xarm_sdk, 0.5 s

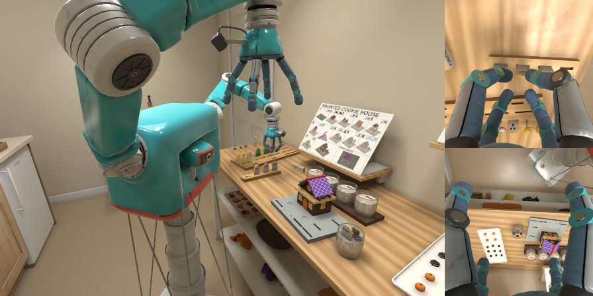R 372 -194 531, 0 0 -100, 0 100 0, 126, tips 0 -73 123, 72 0 123, 0 72 123, -72 0 123. L 291 498 169, 1 0 -100, 1 -100 0, 25, tips 0 19 123, 19 0 123, 0 -19 123, -19 0 123. Base. Camera 469 -663 598, -35 88 -33, 93 35 -5
right.set_servo_cartesian([371.7, -193.8, 531.2, -179.9, 0.0, -180.0])
right.set_gripper_position(850)
right.move_thumb(0.0, -72.6, 123.2)
right.move_index(72.4, 0.0, 123.3)
right.move_middle(0.0, 72.4, 123.3)
right.move_ring(-72.4, 0.0, 123.3)
left.set_servo_cartesian([290.8, 498.1, 169.2, -179.9, -0.8, 0.3])
left.set_gripper_position(168)
left.move_thumb(0.0, 19.3, 123.3)
left.move_index(19.3, 0.0, 123.1)
left.move_middle(0.0, -19.0, 122.9)
left.move_ring(-19.3, 0.0, 123.4)
base.move(0.0, 0.0, 0.0)

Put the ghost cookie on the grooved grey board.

right.set_servo_cartesian([371.6, -193.9, 531.2, -180.0, 0.0, -180.0])
left.set_servo_cartesian([209.0, 592.1, 150.6, -179.7, -0.5, 3.3])
left.set_gripper_position(169)
left.move_thumb(0.0, 19.4, 123.3)
left.move_index(19.7, 0.0, 123.2)
left.move_middle(0.0, -19.1, 122.9)
left.move_ring(-19.0, 0.0, 123.6)
